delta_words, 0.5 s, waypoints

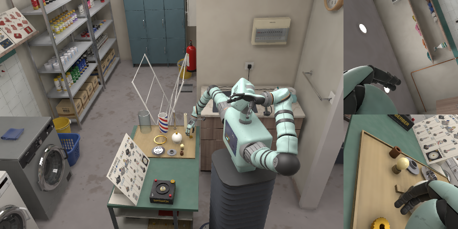R 79 1426 1764, 0 100 -1, -71 -1 -70, 43, tips 13 12 104, 20 67 105, 5 67 106. L 239 628 924, -71 21 -67, 68 44 -58, 81, tips 13 10 103, 18 -89 104, 3 -90 105. Base. Camera 2340, -3 57 82, 100 6 0

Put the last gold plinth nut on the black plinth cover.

R right 3 down 32 tipaway 1 ccw 1 close 1t499500500i499500500m500500500 L near 1 tipaway 0t500500500i500500500 B500500500
